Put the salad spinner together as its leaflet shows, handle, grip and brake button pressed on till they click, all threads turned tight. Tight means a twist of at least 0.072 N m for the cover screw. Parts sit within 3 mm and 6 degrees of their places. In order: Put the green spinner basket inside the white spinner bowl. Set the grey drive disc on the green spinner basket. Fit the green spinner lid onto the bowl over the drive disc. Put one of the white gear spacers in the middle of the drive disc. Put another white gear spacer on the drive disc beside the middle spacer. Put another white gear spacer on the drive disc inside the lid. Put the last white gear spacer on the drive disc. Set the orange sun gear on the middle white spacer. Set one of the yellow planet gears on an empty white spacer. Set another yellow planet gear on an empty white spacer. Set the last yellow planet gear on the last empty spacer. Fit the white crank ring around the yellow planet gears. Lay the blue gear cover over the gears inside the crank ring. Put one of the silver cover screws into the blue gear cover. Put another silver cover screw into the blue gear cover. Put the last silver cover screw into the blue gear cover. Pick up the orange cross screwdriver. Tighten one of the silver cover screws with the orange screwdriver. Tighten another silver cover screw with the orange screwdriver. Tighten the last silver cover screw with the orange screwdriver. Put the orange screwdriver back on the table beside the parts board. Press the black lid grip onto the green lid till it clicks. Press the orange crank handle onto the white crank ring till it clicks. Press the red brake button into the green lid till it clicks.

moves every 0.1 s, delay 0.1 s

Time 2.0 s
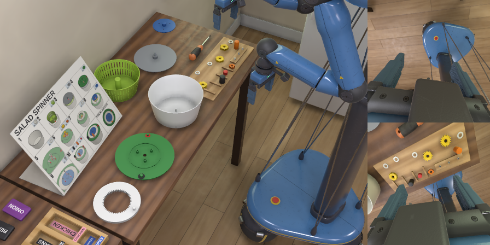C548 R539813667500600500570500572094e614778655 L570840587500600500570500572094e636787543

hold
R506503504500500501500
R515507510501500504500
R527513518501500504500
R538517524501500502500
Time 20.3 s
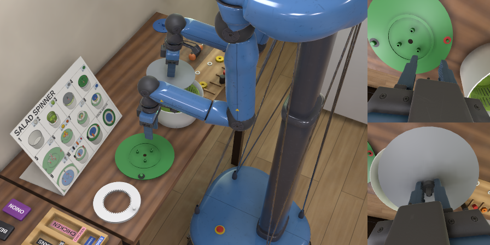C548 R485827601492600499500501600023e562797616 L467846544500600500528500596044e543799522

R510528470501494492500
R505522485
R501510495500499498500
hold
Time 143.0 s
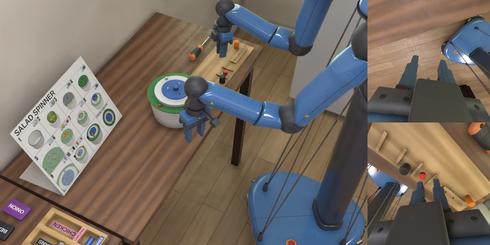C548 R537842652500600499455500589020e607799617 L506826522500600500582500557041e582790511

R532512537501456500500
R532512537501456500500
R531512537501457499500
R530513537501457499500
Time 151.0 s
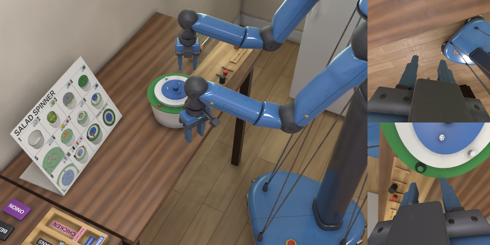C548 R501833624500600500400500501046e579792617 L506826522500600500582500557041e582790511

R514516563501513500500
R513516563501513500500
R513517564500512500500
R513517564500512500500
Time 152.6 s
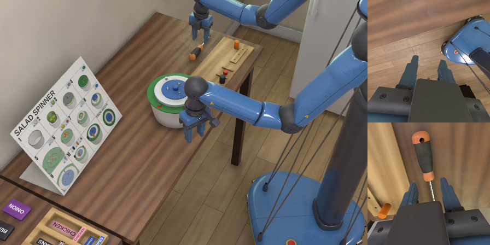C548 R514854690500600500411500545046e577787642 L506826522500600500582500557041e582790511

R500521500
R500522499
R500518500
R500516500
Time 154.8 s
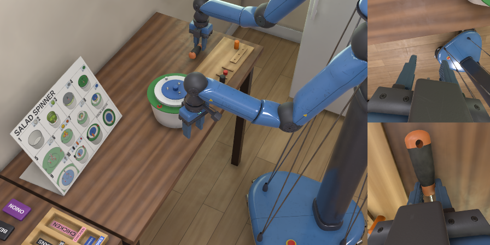C548 R514863689500600500411500545027e576786643 L505823528498600506569497572054e581789512

R492461464489495506500 L492477542514460498500
R490458455487493507500 L492476543514459496500
R489457450486492508500 L491476543515459494500
R489457449485493509500 L490476544516459493500
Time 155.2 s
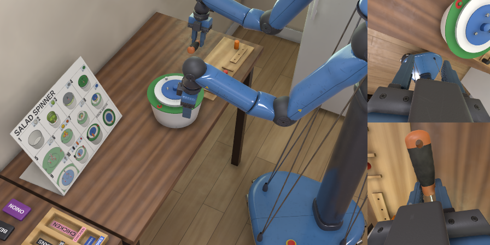C548 R510843669489598481407497536027e582791636 L500812549492596525507475597056e576786517

R489457449485493510500 L491476543517460491500
R488457449486493510500 L491475543517461489500
R488457450486493510500 L491476543517462486500
R488456449486493511500 L491476543518463485500
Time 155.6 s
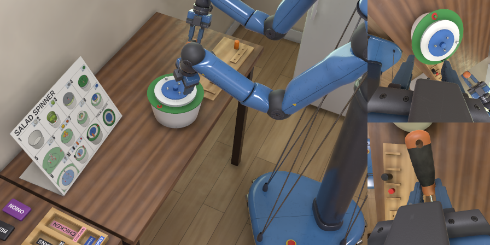C548 R505825647479589460404490528027e584792631 L495801568487590543448457574056e572782522

R489456450486494511500 L491476542518465484500
R489456449486494512500 L492477539517467484500
R488456449487494512500 L494482531514474486500
R488455450487494512500 L496487521511482490500
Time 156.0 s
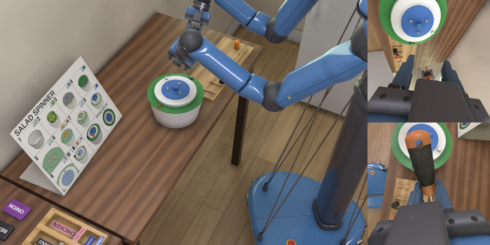C548 R500806625469575442405478522027e585793628 L492792585483581556413461530056e569779526

R489456452487495512500 L498493511506490495500
R490460455488496512500 L499497503502497498500
R492469463490496510500
R493480471493497507500
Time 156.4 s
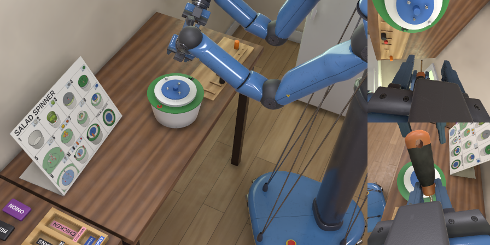C548 R497791608463560429408467520027e584794625 L491790588482579559409464520056e569779527

R492494477496499504500
R491507480
R489513479
R489514478
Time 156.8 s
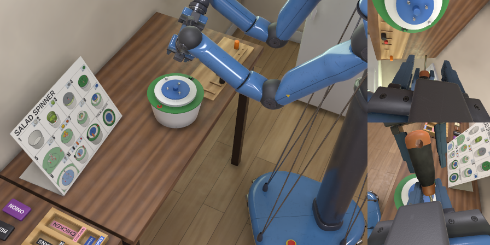C548 R493791596462555425409464520027e584794622 L491790588482579559409464520056e569779527

R490514479
R492511482 L501500499500500500460
R496506490 L501500500500500500460
L501500500500500500460
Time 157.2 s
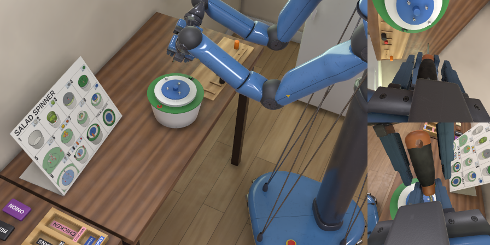C548 R489796589462555426409464520027e584794619 L491790588482579559409464520056e569779527

hold
R500499500
L500499500500500500460
L500499500500500500467
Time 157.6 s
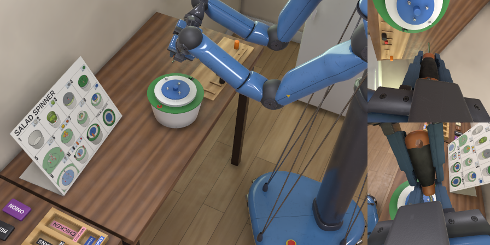C548 R489795589461555426409464520027e584794619 L491790588482579559409464520033e569779527

hold
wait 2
R501500500500500500519
hold
hold
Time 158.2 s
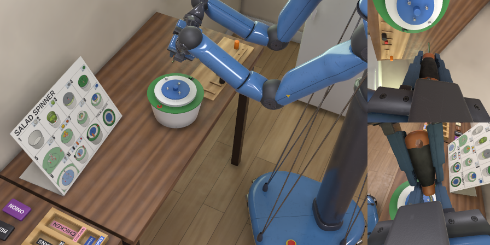C548 R489795589461555426409464520027e584794619 L491790588482579559409464520033e569779527

hold
hold
hold
R503495507
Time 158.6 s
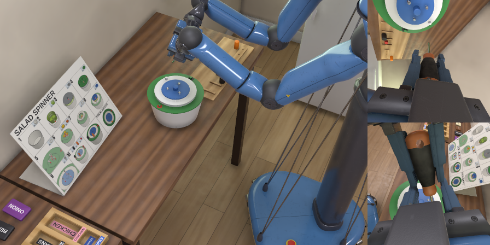C548 R489796589462555426409464520046e584794619 L491790588482579559409464520033e569779527

R509488518
R513483525
R514483526
R510493526499500499460 L501501499497495496500
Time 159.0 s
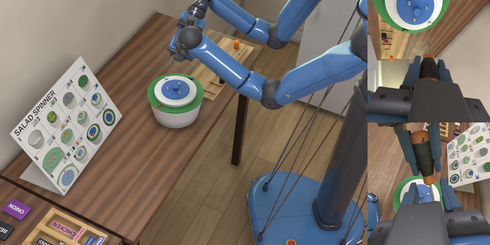C548 R493790597461555426409464521046e585794621 L491790588482579559409464520033e569779527

R504511526499500496460 L501504497493485488500
R500530527498500492460 L501507496487474480500
R499546531496500489500 L502510495482465476500
R498558529496501487460 L503510494479459476500
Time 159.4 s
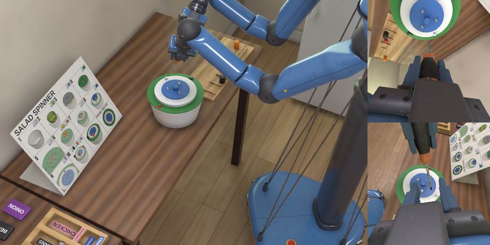C548 R495798609466556424406472521033e584794625 L492793586486589543401486496033e566776530

R499564519496502485500 L504510493478457480500
R500562505497502485500 L504507493479461486500
R500554492498501487500 L503504494483468491500
R500540488499501491500 L502502495489479495500
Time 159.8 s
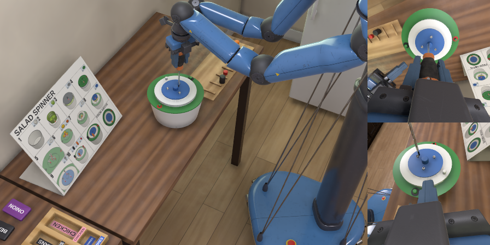C548 R494828614478557421403497524000e580791629 L493797583498600504423501437033e560763543

R501522493 L501501497495491498500
R501508498
hold
R500500501
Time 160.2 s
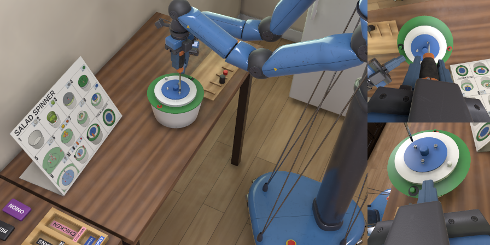C548 R494834612480557421403500525000e579791628 L493797583500600499428500430033e559761544

hold
hold
R500503499 L499503502
R501507499 L499505503
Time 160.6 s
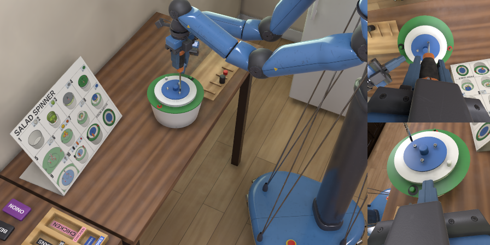C548 R494835612480558421403500525000e579791628 L493798583500600499428500431033e559761544

R501508499 L500503502
R500506500 L500501501
R500505500 L500501500
L499503500
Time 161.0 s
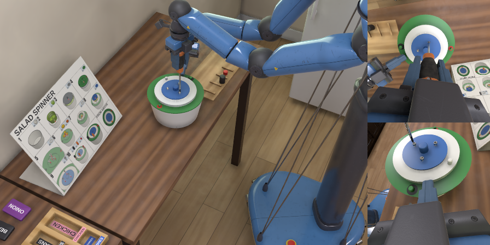C548 R494836612479557421403499525000e579791629 L493799584500600500428500431033e559761544

R500505500 L499508500
L499511500501504500500
L500508500500524499500
L500507500500546499500
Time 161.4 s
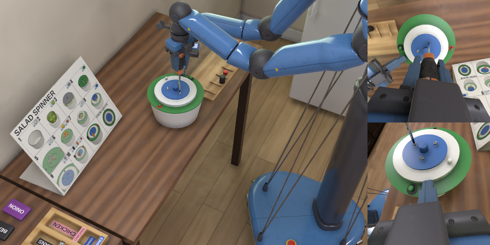C548 R494836612479557420403499525000e579791629 L493800583499600500418499442033e559762544

L499507501499557499500
L499507501499559499500
L499507500500559499500
L500507500500559499500
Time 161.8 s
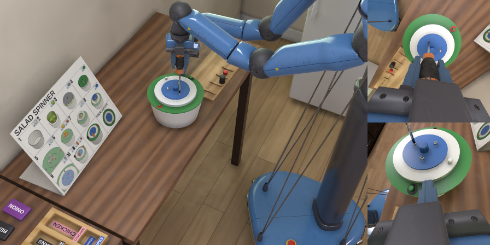C548 R494836612479557420403499525000e579791629 L493800584499600500401499514033e559761544

L500507500500559499500
L500507500500559499500
L500507500500559499500
L500507501499559499500
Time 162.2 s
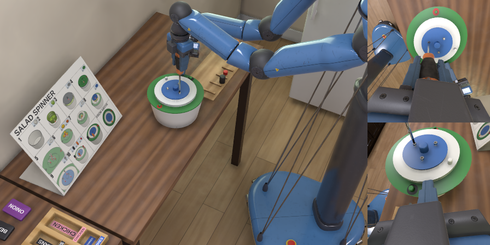C548 R494836612479557420403499525000e579791629 L493800584499600501458499591033e559762544

L500507501499560499500
L499507500500560499500
L499507500500559499500
L500507500500559499500
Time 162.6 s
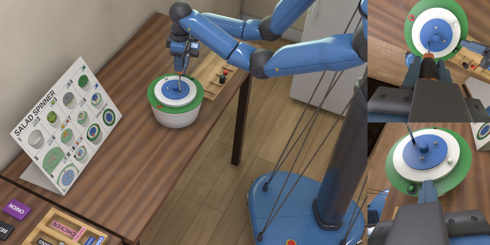C548 R494836612479557420403499525000e579791629 L493800584499600501534500594033e559762544

L500507500500559499500
L500507500499559499500
L500507501499559499500
L500507500500559499500
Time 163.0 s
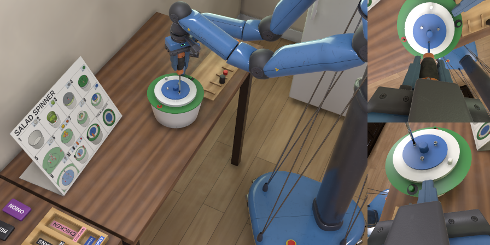C548 R494836612479557420403499525000e579791629 L493801584499600500597501523033e559761544

L500507500500559499500
L500507500500559499500
L500507500500559499500
L500507500500559499500
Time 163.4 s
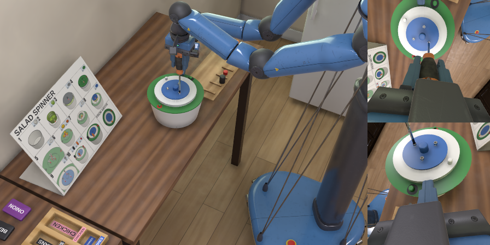C548 R494836612479557421403499525000e579791629 L493801584499600500580501440033e559761544

L500507500499560499500
L500507500499560499500
L500507500500559499500
L500507500500555499500
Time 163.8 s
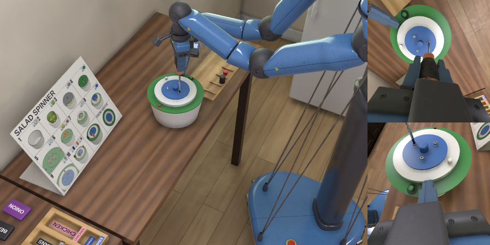C548 R494836612479557420403499525000e579791629 L493801584499600500503500400033e559761544

L500507500500534499500
L500507500500512499500
hold
hold
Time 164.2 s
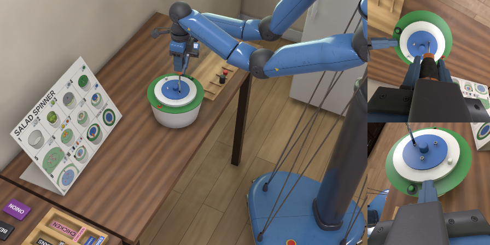C548 R494836612479557421403499525000e579791629 L493801584499600500473500404033e559762544

L500500500
L500494500500498499500
L499492500500485499500
L499494501500469500500
L500498500500456500500
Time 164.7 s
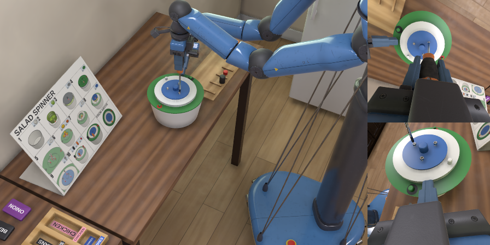C548 R494836612479557420403499525000e579791629 L493799584500600500482500402033e559761544

L499499500500448500500
L499500500500443499500
L499500500500442499500
L499500500500442500500
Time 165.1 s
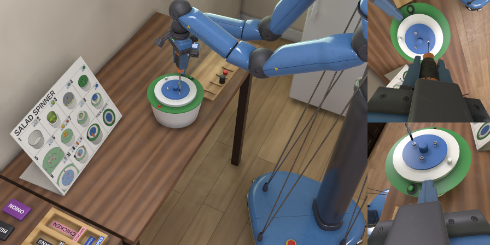C548 R494836612479557420403499525000e579791629 L493798583500600500563500423033e559761544

L499499500500443500500
L500500500500443500500
L500500500500443500500
L500500500500442500500
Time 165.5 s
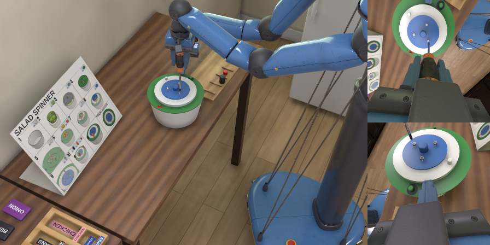C548 R494836612479557420403499525000e579791629 L493798583500600500600500499033e559761544

L499500500500442499500
L499500500500443499500
L499499500500443500500
L499499500500442500500
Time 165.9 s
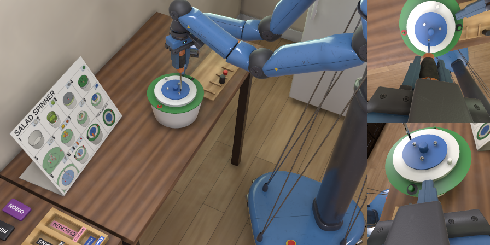C548 R494836612479557420403499525000e579791629 L494797583500600500565500576033e559761544

L499500500500442500500
L499500500500442500500
L500500501500443500500
L500500500500443500500
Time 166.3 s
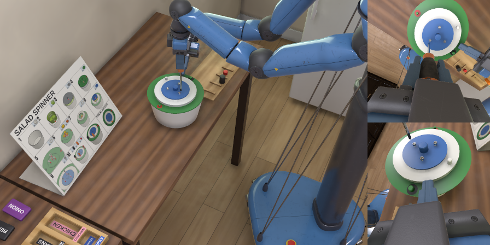C548 R494836612479557420403499525000e579791629 L494797583500600500484500599033e559761544

L499500500500442500500
L499500500500442500500
L499499500500443500500
L499500500500443500500
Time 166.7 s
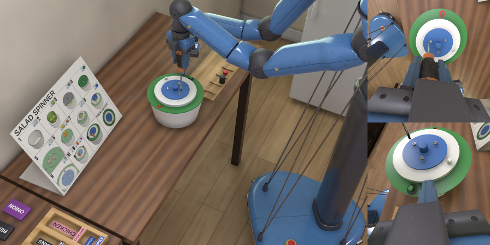C548 R494836612479557420403499525000e579791629 L494797583500600500414500551033e559761544

L499500500500442500500
L499500500500442500500
L499500500500445500500
L499500500500454500500
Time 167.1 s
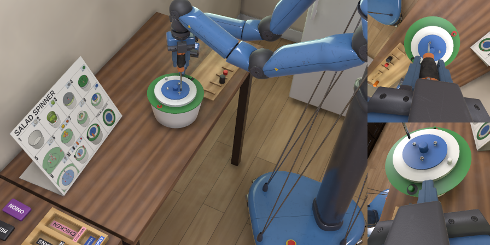C548 R494836612479557420403499525000e579791629 L494797583500600500406500467033e559761544

L499500500500465500500
L499500500500481500500
L499500501500493500500
hold
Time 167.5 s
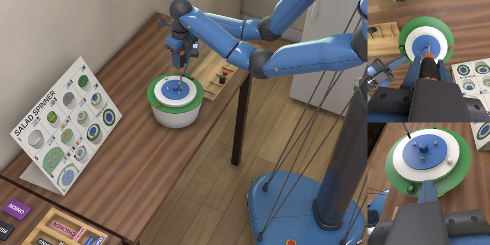C548 R494836612479557420403499525000e579791629 L494797583500600500428500431033e559762544

hold
hold
L499501500
hold
L498502500
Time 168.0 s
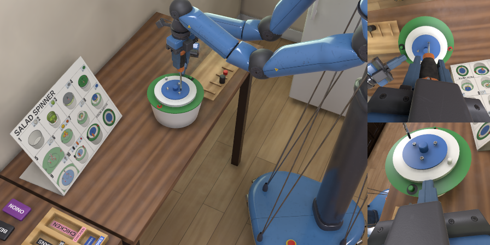C548 R494836612479557420403499525000e579791629 L494797583500600500428500430033e559762544

hold
hold
hold
L497503502
L496506503
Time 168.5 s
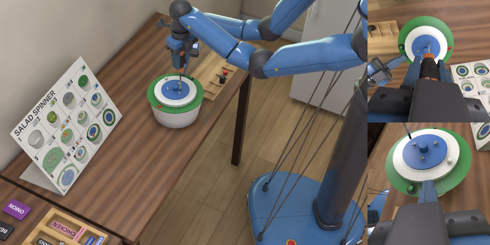C548 R494836612479557420403499525000e579791629 L493798583500600500428500430033e559761544

L497505503
hold
L499501500
L499503500
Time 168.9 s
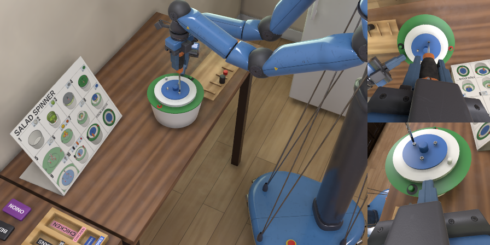C548 R494836612479557420403499525000e579791629 L493799583500600500428500430033e559761544

L499508500
L499511500500504500500
L499508500500525500500
L499508500500547500500
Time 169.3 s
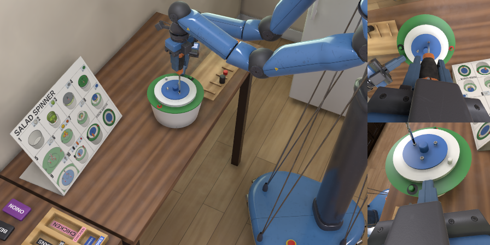C548 R494836612479557421403499525000e579791629 L493800583500600500418500442033e559761544

L498508500500557500500
L498509500499559499500
L498509500499559500500
L499509500500559500500
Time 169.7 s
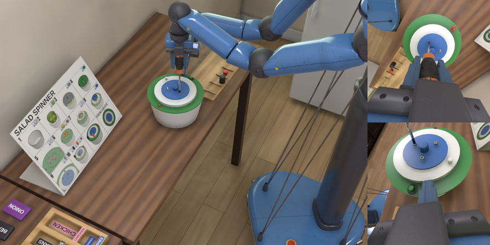C548 R494836612479557421403499525000e579791629 L493800584500600500401500514033e559761544

L499509500500559500500
L499509500500559500500
L498509500499559500500
L498509500499559500500
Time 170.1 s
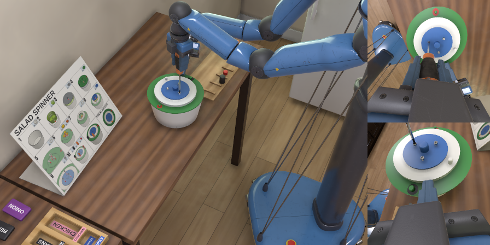C548 R494836612479557421403499525000e579791629 L493800584499600500458499591033e559761544

L499509500499559500500
L499509500500559500500
L498509500500559500500
L498509500500559500500
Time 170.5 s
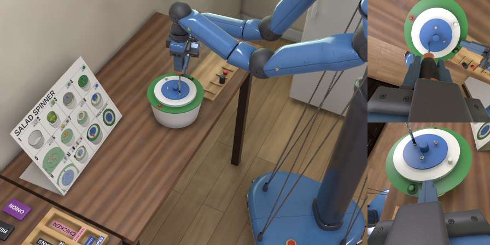C548 R494836612479557421403499525000e579791629 L493800584499600501544500590033e559761544

L499509500499559500500
L499509500499559500500
L499509500500560500500
L499509500500559500500
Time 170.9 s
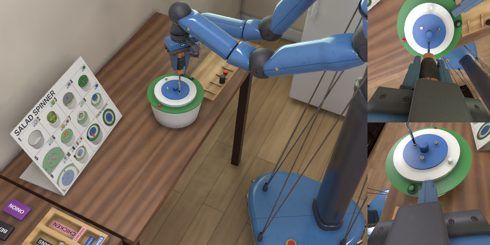C548 R494836612479557421403499525000e579791629 L493800584500600501597500523033e559761544

L499509500500559500500
L499508500500559500500
L499509500500559500500
L499509500500559500500
